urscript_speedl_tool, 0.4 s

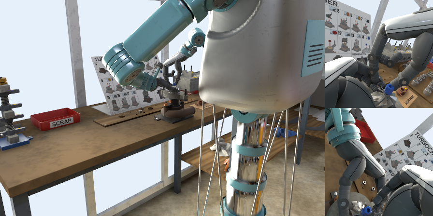R 42 240 1173, 0 100 1, -96 0 29, 9, tips 13 29 124, 15 62 125, 7 43 74. L 48 272 1162, 84 46 29, 31 2 -95, 40, tips 19 -18 124, 25 -70 125, 8 -75 124. Base. Camera 406, 0 30 95, 100 0 0

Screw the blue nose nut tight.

speedl(in_tool([0.027, -0.006, 0.001, 0.00, 0.00, 0.00]), a=5) # right
rq_move(255) # right
set_thumb([0.005, 0.003, 0.000]) # right
set_index([0.000, 0.000, 0.001]) # right
set_middle([0.000, 0.000, 0.000]) # right
speedl(in_tool([0.000, 0.000, 0.000, 0.00, 0.00, 0.00]), a=5) # left
rq_move(188) # left
set_thumb([0.000, 0.000, 0.000]) # left
set_index([0.000, 0.000, 0.000]) # left
set_middle([0.000, 0.000, 0.000]) # left
set_base([0.000, 0.000, 0.000])
